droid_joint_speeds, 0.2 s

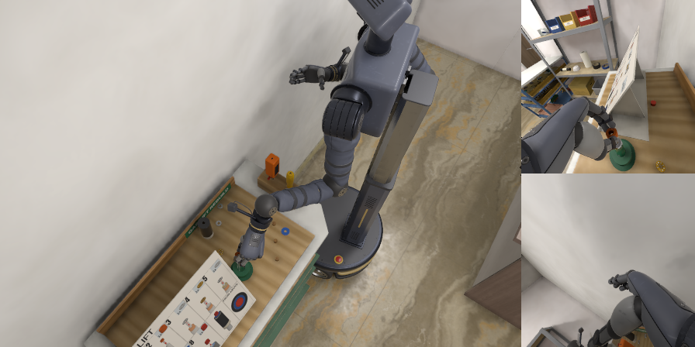R joints -42 12 -3 132 123 -48 -16, 266 -57 379, -5 96 28, 99 1 15, 96, tips 15 -12 123, 21 106 124, 4 106 125, -13 107 122, -28 104 102. L joints -7 1 57 121 -12 -80 60, 255 603 200, 36 12 -93, 33 -94 0, 12, tips 15 -31 124, 23 -58 125, 6 -58 125, -10 -43 56, -22 -42 51. Torso joints 926. Camera -21 972 1500, 22 -46 -86, -92 -40 -2

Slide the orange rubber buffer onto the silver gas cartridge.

[0.01, 0.00, -0.01, 0.00, -0.01, 0.01, 0.01, 0.00, 0.000, 0.000, 0.000, 0.000, 0.000, 0.000, 0.000, 0.000, 0.000, 0.000, 0.000, 0.000, 0.000, 0.000, 0.000, 0.00, -0.04, -0.02, -0.11, -0.03, 0.14, 0.04, 1.00, 0.000, 0.000, 0.000, 0.000, 0.000, 0.000, 0.000, 0.000, 0.000, 0.000, 0.000, 0.000, 0.000, 0.000, 0.000, 0.000]
